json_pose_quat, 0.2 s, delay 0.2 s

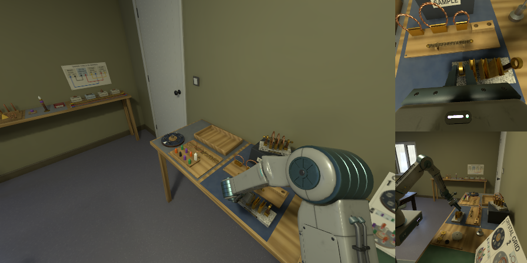R 519 312 72, 68 -12 -72, -18 -98 -1, 18. Base. Camera -6 206 728, 66 53 -53, 62 -78 0
{"arm": {"position": [0.519, 0.312, 0.072], "rotation": [0.029, 0.924, -0.083, 0.371], "gripper": 0.018}, "base": [0.000, 0.000, 0.000]}

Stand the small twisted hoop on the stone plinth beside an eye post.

{"arm": {"position": [0.509, 0.312, 0.104], "rotation": [0.025, 0.925, -0.071, 0.371]}}
